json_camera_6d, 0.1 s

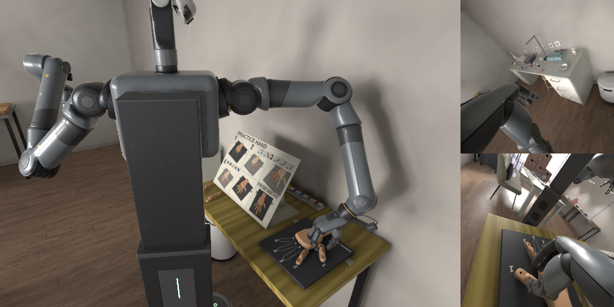R 326 324 876, -2 91 41, -100 -5 6, 25, tips 17 26 124, 25 67 124, 6 68 125, -13 40 66. L -663 -178 1049, 0 91 41, 10 41 -91, 96, tips 17 13 122, 29 -106 123, 6 -107 125, -18 -107 121. Base. Camera 716, 0 -91 -42
{"right": {"position": [0.326, 0.324, 0.876], "rotation": [-0.080, 0.412, -0.908, -0.997, -0.052, 0.064], "gripper": 0.025, "thumb": [0.017, 0.026, 0.124], "index": [0.025, 0.067, 0.124], "middle": [0.006, 0.068, 0.125], "ring": [-0.013, 0.040, 0.066]}, "left": {"position": [-0.663, -0.178, 1.049], "rotation": [0.995, -0.039, 0.092, 0.100, 0.413, -0.905], "gripper": 0.096, "thumb": [0.017, 0.013, 0.122], "index": [0.029, -0.106, 0.123], "middle": [0.006, -0.107, 0.125], "ring": [-0.018, -0.107, 0.121]}, "base": [0.000, 0.000, 0.000]}

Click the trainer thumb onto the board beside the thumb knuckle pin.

{"right": {"position": [0.324, 0.322, 0.879], "rotation": [-0.079, 0.410, -0.908, -0.994, -0.098, 0.043], "gripper": 0.026, "thumb": [0.017, 0.025, 0.123], "index": [0.025, 0.067, 0.124], "middle": [0.006, 0.068, 0.125], "ring": [-0.013, 0.041, 0.066]}, "left": {"position": [-0.663, -0.178, 1.049], "rotation": [0.995, -0.039, 0.092, 0.100, 0.413, -0.905], "gripper": 0.096, "thumb": [0.017, 0.013, 0.122], "index": [0.029, -0.106, 0.123], "middle": [0.006, -0.107, 0.125], "ring": [-0.018, -0.107, 0.121]}, "base": [0.000, 0.000, 0.000]}
